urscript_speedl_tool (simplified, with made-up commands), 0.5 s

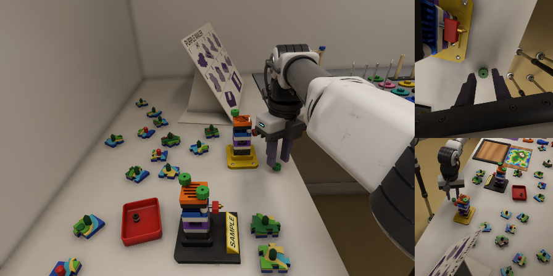R 148 351 479, -1 100 1, 90 0 44, 30. Base. Camera 386, -3 51 86, 100 5 0

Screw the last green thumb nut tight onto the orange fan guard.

speedl(in_tool([0.000, -0.002, 0.032, 0.00, 0.00, 0.00]), a=5)
rq_move(255)
set_base([0.000, 0.000, 0.000])
